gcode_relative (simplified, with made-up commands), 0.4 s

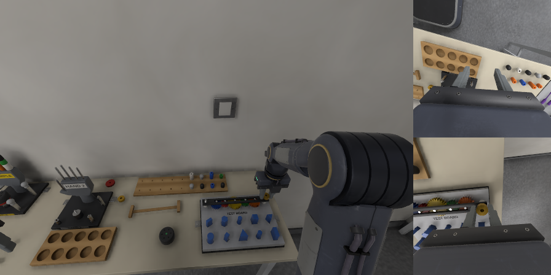R 429 -280 73, 0 0 -100, -3 -100 0, 27. L 286 534 152, 0 0 -100, -15 99 0, 57. Base. Camera 59 -8 658, 79 -8 -60, -9 -100 0

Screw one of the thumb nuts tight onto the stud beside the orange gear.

T1 G91 G1 X-0.2 Y0.6 Z-1.6 A0.5 B0.1 C35.6 S41.6
T2 G91 G1 X-0.1 Y0.4 Z-0.2
